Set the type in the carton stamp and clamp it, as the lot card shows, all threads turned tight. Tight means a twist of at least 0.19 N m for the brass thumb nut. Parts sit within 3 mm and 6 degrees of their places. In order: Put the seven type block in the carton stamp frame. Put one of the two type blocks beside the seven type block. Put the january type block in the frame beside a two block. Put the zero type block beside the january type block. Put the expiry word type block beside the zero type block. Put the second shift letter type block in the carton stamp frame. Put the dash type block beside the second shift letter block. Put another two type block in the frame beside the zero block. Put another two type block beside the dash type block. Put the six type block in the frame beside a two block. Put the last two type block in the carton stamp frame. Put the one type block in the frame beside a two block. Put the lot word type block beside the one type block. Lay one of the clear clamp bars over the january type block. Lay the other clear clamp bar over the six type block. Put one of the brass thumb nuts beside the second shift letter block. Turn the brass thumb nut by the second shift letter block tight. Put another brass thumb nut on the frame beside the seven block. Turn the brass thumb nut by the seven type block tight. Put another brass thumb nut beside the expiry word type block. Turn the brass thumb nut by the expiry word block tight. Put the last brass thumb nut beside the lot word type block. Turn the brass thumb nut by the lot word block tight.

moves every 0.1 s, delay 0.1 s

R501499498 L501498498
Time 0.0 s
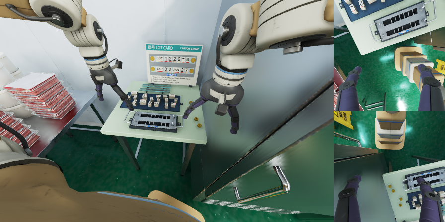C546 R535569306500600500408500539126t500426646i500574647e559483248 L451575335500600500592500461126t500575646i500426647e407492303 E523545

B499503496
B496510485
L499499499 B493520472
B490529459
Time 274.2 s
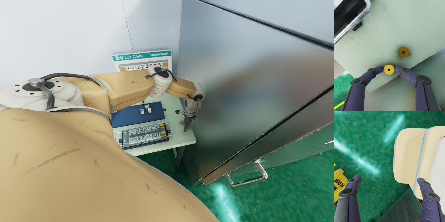C551 R555732176500600500427500568126t500426646i500574647e575608175 L535664350500600500537501593024t500521645i500480646e493563336 E543550

Lt500499500i500502499
L499498500t500496499i500507498
L499496500500499500500t500493497i500513496
L497484499500493500500t500492497i500514495
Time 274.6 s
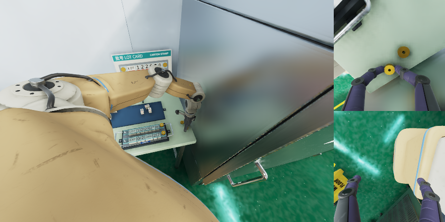C551 R555732176500600500427500568126t500426646i500574647e575608175 L535664350500600500537500593022t500520646i500482646e493563336 E543550

L494472497500486499500t500490497i500514495
L488469496500477499500i500515495e480484518
L481471495500470500500t500489496e477486517
L473475492499466500500
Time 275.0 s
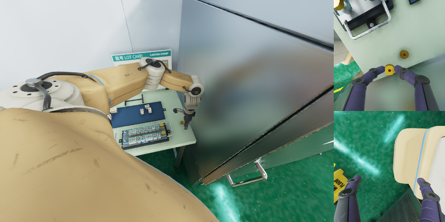C551 R555732176500600500427500568126t500426646i500574647e575608175 L532653348501600501511499599020t500519646i500483646e486559342 E543550

L466482490499464500500e467495515
L460490488499459501500e466492513
L453495486499454501500e461493512
L449498485499452500500e458496509
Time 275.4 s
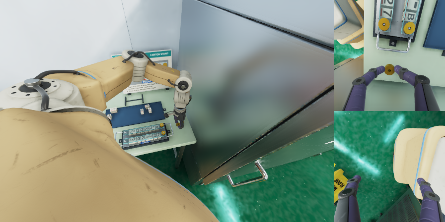C551 R555732176500600500427500568126t500426646i500574647e575608175 L517647344500600501454499589020t500519645i500483646e471555349 E543550

L448499484499450500500e456497506
L448500483499451500500e457500502
L447501483499450500500e454501499
L449500484499450500500
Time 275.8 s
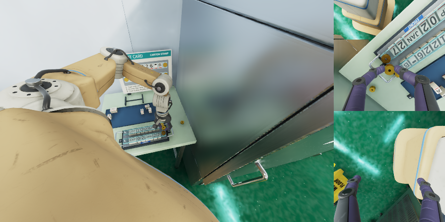C551 R556732176500600500427500568126t500426646i500574647e575608175 L495647337501600501406500534019t500519645i500483646e452554352 E543550

L448499484499450500500
L449499484499451500500
L449500484499450500500
L449500484499450500500
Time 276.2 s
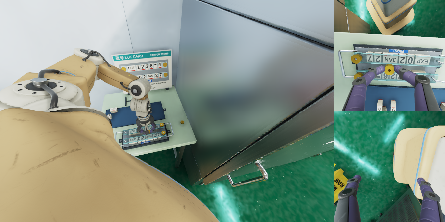C551 R556732176500600500427500568126t500426646i500574647e576608175 L472647331501600501408501460019t500519645i500483646e431553348 E543550

L451499485499451500500
L450499486499451500500
L452499487500454500500
L462500488500465500500
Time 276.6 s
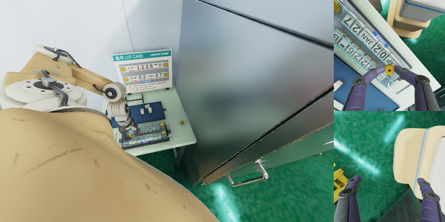C551 R556732176500600500427500568126t500426646i500574647e576608175 L448648324500600500467500406019t500519645i500483646e405545335 E543550

L474501489500476500500
L488501493500488500500t500492497i500513495
Lt500495498i500508497
Lt500496499i500507498
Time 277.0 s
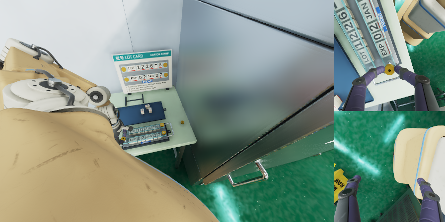C551 R556732176500600500427500568126t500426646i500574647e576608175 L441648322500600500489500401020t500519645i500483646e400541331 E543550

hold
Li500507498
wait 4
L501499498
hold
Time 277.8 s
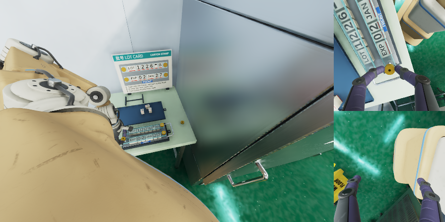C551 R556732176500600500427500568126t500426646i500574647e576608175 L441648322500600500489500401021t500520646i500482647e400542331 E543550

L501498498
hold
hold
L501499499
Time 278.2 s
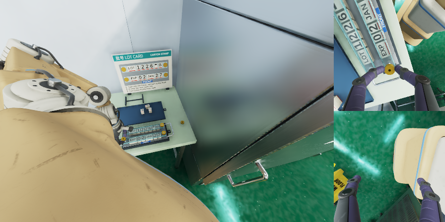C551 R556732176500600500427500568126t500426646i500574647e576608175 L442648321500600500489500401021t500520646i500482647e401542331 E543550

L502500499
L502500499
hold
hold
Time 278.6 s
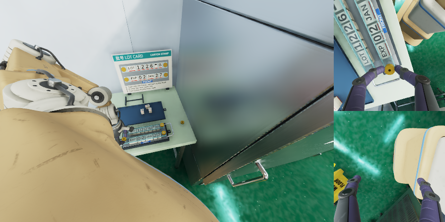C551 R556732176500600500427500568126t500426646i500574647e576608175 L442649321500600500489500401021t500520646i500482647e401542331 E543550

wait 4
L500499499
L499500499
hold
L500501499
L500502499
L500502499
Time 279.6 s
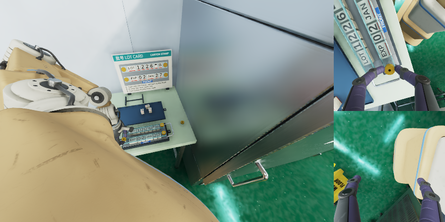C551 R556732176500600500427500568126t500426646i500574647e576608175 L442650321500600500489500401021t500520646i500482647e401542331 E543550

L501503499
L501503499
L500502499
hold
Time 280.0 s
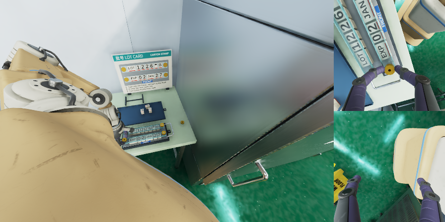C551 R556732176500600500427500568126t500426646i500574647e576608175 L442651322500600500489500401021t500520646i500482647e402543332 E543550

Li500506498
hold
hold
L500499498500524500500
L500499498500548500500
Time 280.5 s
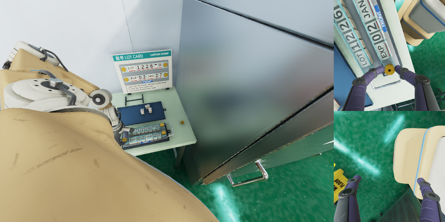C551 R556732176500600500427500568126t500426646i500574647e576608175 L442652322500600500485500401021t500520646i500482647e402544332 E543550

L500499498500557500500t500494498i500508497
L501499498500558500500t500493498i500509497
L501499498500559500500t500492497i500511496
L500499499500557500500t500491497i500512496
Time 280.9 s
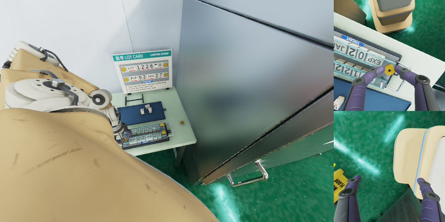C551 R556732176500600500427500568126t500426646i500574647e576608175 L442652321500600500415500447020t500519646i500483646e402544332 E543550

L500499499500557500500t500490496i500513495
L500499499501557500500t500489496i500515495
L501499499501557500500
L501498499500558500500
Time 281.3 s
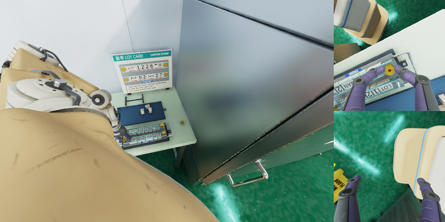C551 R556732176500600500427500568126t500426646i500574647e576608175 L441652321500600500405500530020t500519646i500483646e402543332 E543550

L501498499500558500500i500514495
L501499499500558500500
L501499499500558500500
L501499499500558500500
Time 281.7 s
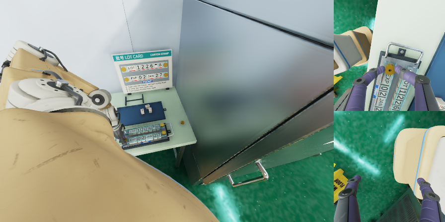C551 R556732176500600500427500568126t500426646i500574647e576608175 L441652321500600500463500593020t500520646i500483646e402543332 E543550

L501499499500557500500
L501499499500558500500
L502499499500558500500
L502499499500557500500
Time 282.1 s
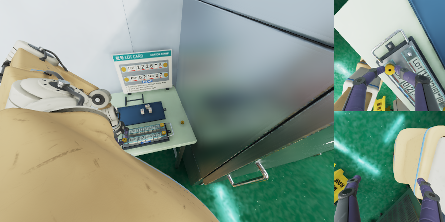C551 R556732176500600500427500568126t500426646i500574647e576608175 L441652321500600500546500589020t500519646i500483646e402543332 E543550

L501499499500558500500
L501498499500558500500
L501498499500558499500
L501499499500558499500
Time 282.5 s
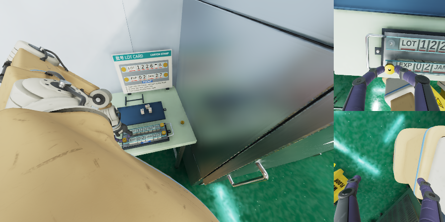C551 R556732176500600500427500568126t500426646i500574647e576608175 L441652322500600500598500520020t500519646i500483647e402543332 E543550

L502499498500556500500
L502499498500558500500t500492497i500511496
L501499498500558500500t500498499i500504499
L501499498500550500500t500502500i500499500
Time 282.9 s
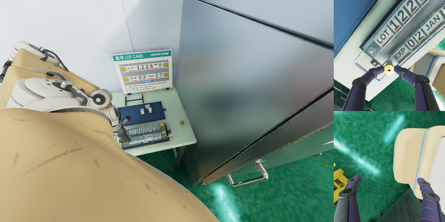C551 R556732176500600500427500568126t500426646i500574647e576608175 L442652322500600500579500438020t500518645i500482647e402543332 E543550

L501499499500508500500t500504500i500498500
L500499499500465500500t500505500i500497500
L500498499500445500500t500503500
L500498499500442500500t500501500
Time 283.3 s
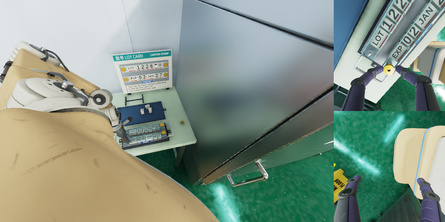C551 R556732176500600500427500568126t500426646i500574647e576608175 L442652322500600500589500454029t500523646i500478647e402544332 E543550

L500499499501441500500
L500499499501441500500
L500498498500442500500i500499499
L500498498500442500500i500499500
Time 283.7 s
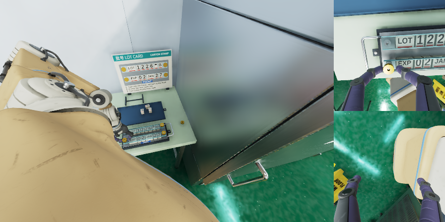C551 R556732176500600500427500568126t500426646i500574647e576608175 L442652322500600500595500530029t500523646i500478647e402543332 E543550

L500499499500441500500i500499500
L500499499500442500500
L500499499500441500500
L501498499500442500500
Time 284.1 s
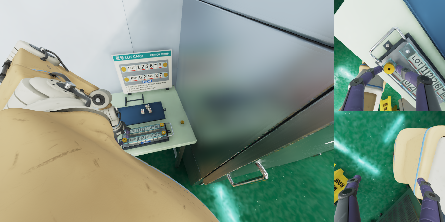C551 R556732176500600500427500568126t500426646i500574647e576608175 L442652321500600500538500593030t500523646i500477647e402543332 E543550

L500498499500441500500t500501501
L500499498500441500500
L500499499500442500500
L501499499500441500500
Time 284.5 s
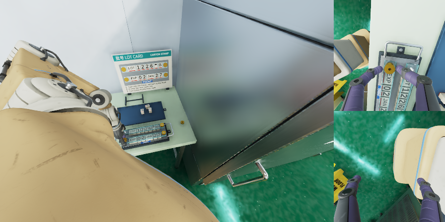C551 R556732176500600500427500568126t500426646i500574647e576608175 L442652321500600500451500587031t500524646i500477647e402543332 E543550

L500498499500441500500
L500498498500441500500
L500499498500442500500
L501499499500441500500
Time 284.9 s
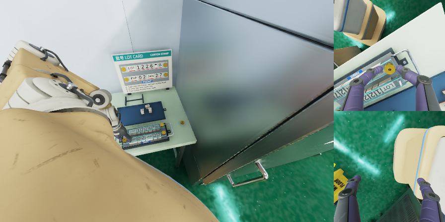C551 R556732176500600500427500568126t500426646i500574647e576608175 L442652321500600500401500517031t500524646i500477647e402543332 E543550

L501498499500442500500
L500498499500441500500
L500499499500442500500
L500499499500441500500t500494500i500505500
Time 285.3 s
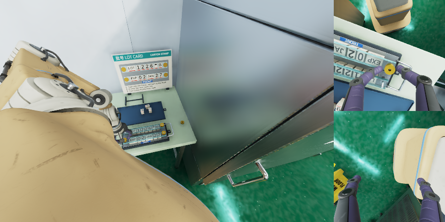C551 R556732176500600500427500568126t500426646i500574647e576608175 L442652321500600500425500434031t500524646i500477647e402543333 E543550

L500499499500442500500
L500498499500445500500t500494500i500505500
L500498499501467500500t500497499i500504499
L500499499501489500500t500493497i500510496
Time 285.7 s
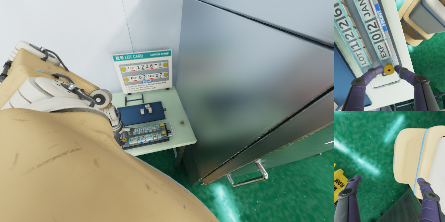C551 R556732176500600500427500568126t500426646i500574647e576608175 L442652321500600500496500400023t500519647i500480647e402543333 E543550

Lt500490496i500516494
Lt500492497i500511496
L500498498500504500500t500496498i500506498
L500498498500525500500
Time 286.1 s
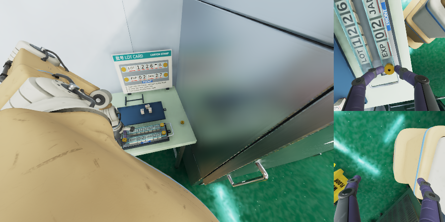C551 R556732176500600500427500568126t500426646i500574647e576608175 L442652321500600500498500400021t500518646i500481646e402543333 E543550

L500498499500547500500
L500498499500556500500t500495499i500508498
L501498499500559500500t500494498i500509497
L501498499500560500500t500493497i500511496
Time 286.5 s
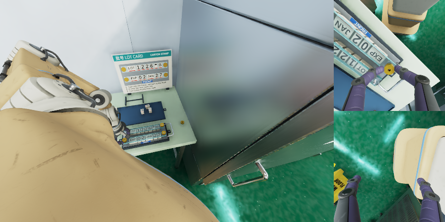C551 R556732176500600500427500568126t500426646i500574647e576608175 L442652321500600500428500431021t500519646i500482646e402543333 E543550

L500499499500558500500t500491497i500512496
L500499499500559500500t500490496i500513495
L501498499500558500500t500489496i500515495
L501498499501559500500
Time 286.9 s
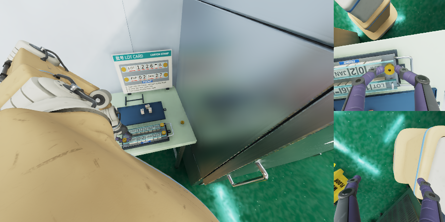C551 R556732176500600500427500568126t500426646i500574647e576608175 L441652321500600500400500501020t500519646i500482646e402543333 E543550

L501498499501559500500i500514495
L501498499500560500500
L501498499500559500500
L501498499500558500500
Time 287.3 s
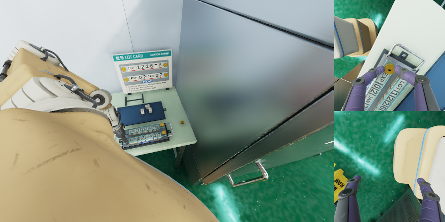C551 R556732176500600500427500568126t500426646i500574647e576608175 L442652321500600500438500578020t500519646i500483646e403543333 E543550

L501498499500559500500
L501498499501558500500
L502498499501558500500
L502498498500559500500
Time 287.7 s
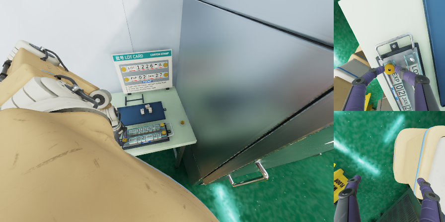C551 R556732176500600500427500568126t500426646i500574647e576608175 L441652321500600500521500598020t500519646i500482646e403543332 E543550

L501498498500559500500
L501498498500560500500
L501498498500558500500
L501498498500560500500
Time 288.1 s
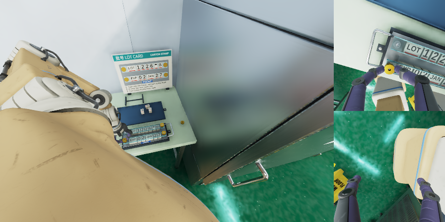C551 R556732176500600500427500568126t500426646i500574647e576608175 L441652321500600500594500535020t500519646i500482646e403543332 E543550

L501498498500559500500
L501498498500559500500
L501498498500559500500t500492497i500511496
L501498498500559500500t500497499i500504499
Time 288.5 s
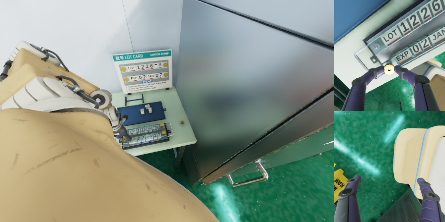C551 R556732176500600500427500568126t500426646i500574647e576608175 L442652321500600500591500458020t500518646i500482646e403543332 E543550

L500498498500550500500t500501500i500499500
L500498498500510500500t500504500i500498500
L500499499500465500500t500504500i500498500
L500499499500445500500
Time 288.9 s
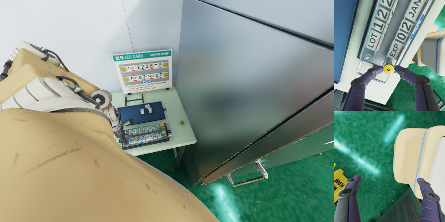C551 R556732176500600500427500568126t500426646i500574647e576608175 L442652321500600500569500428025t500521646i500479647e403543333 E543550

L500499499500441500500
L500498499500442500500
L500498499500441500500i500499500
L500499499500441500500t500501500
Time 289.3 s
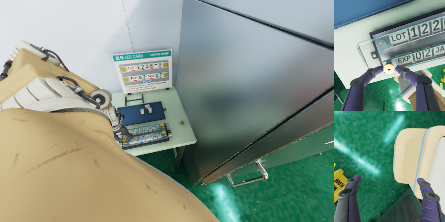C551 R556732176500600500427500568126t500426646i500574647e576608175 L442652321500600500598500518028t500523646i500478647e403543333 E543550

L500499499501441500500
L500499499501442500500
L500498499500441500500
L500498499500442500500
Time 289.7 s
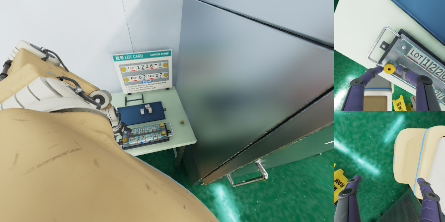C551 R556732176500600500427500568126t500426646i500574647e576608175 L442652321500600500557500582030t500523646i500477647e403543333 E543550

L500499498500441500500
L501499498500440500500
L501498499500442500500
L500498499500441500500
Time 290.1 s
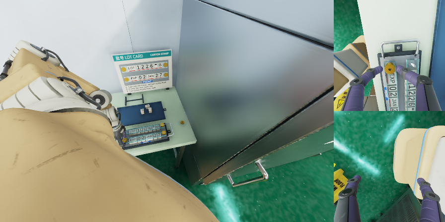C551 R556732176500600500427500568126t500426646i500574647e576608175 L442652321500600500472500596030t500523646i500477647e403543333 E543550

L500499499500442500500
L500499499500442500500
L500499499500442500500
L500499499500441500500
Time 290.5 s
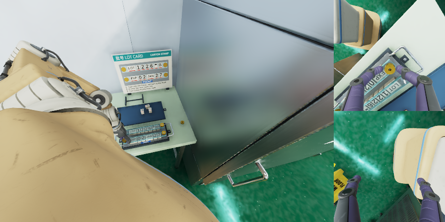C551 R556732176500600500427500568126t500426646i500574647e576608175 L442652321500600500408500539030t500523646i500477647e403543333 E543550

L500498499500441500500
L501498499500441500500
L501499499500440499500
L500499499500442499500
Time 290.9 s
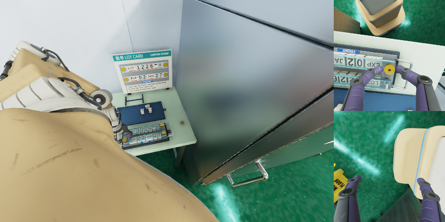C551 R556732176500600500427500568126t500426646i500574647e576608175 L442652321500600500412500453030t500524646i500477647e403544333 E543550

L500498499500441500500t500496500i500506500
L500498499500442500500
L500499499500444500500t500496500
L500499499500465501500t500500501i500502499
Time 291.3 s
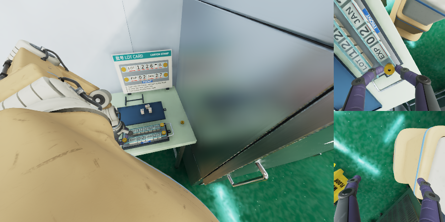C551 R556732176500600500427500568126t500426646i500574647e576608175 L442652321500600500490500401023t500520646i500481647e403543333 E543550

L500499498500488500500t500496499i500508497
L500498498t500492497i500514495
Lt500490496i500517494
L500498498500504501500
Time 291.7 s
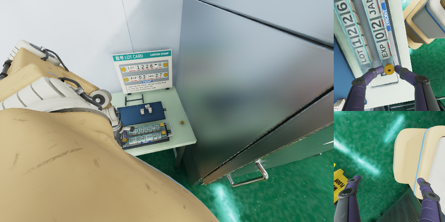C551 R556732176500600500427500568126t500426646i500574647e576608175 L442652321501600500501500400021t500519646i500482647e402543333 E543550

L500498498501525501500t500490496i500517493
L499498498501547500500
L499498498500557500500i500517494
L500498499500557500500
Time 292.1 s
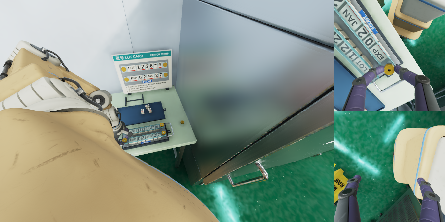C551 R556732176500600500427500568126t500426646i500574647e576608175 L442652321500600500454500411020t500519645i500482647e403543333 E543550

L500498499500558500500
L500498500500559500500
L500498500500559500500
L500498500500559500500
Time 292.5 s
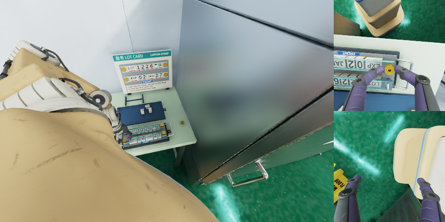C551 R556732176500600500427500568126t500426646i500574647e576608175 L442652321500600500401500489020t500519646i500483647e403543333 E543550

L500498500501560500500
L501498499501560500500
L501498499500560500500
L501498499500558500500
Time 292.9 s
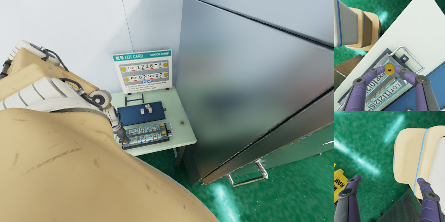C551 R556732176500600500427500568126t500426646i500574647e576608175 L441652321500600500422500563020t500520646i500483647e403543333 E543550

L501498499501558500500
L502498499501560500500
L502498499500559500500
L502499499500558500500
